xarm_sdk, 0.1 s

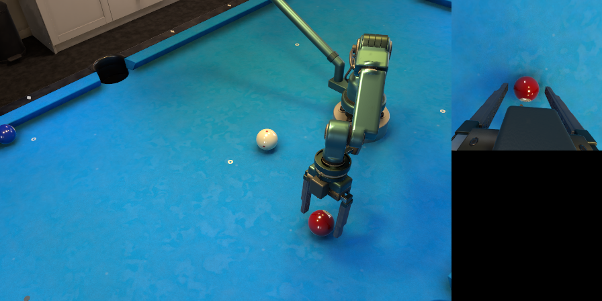R 351 158 42, 10 0 -100, 0 -100 0, 80. Camera 850 514 815, -44 -59 -68, -75 65 -8
arm.set_servo_cartesian([351.1, 158.2, 42.5, 179.8, -5.6, 0.0])
arm.set_gripper_position(850)

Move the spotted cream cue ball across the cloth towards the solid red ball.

arm.set_servo_cartesian([338.7, 127.7, 83.9, 179.8, -5.5, 0.0])
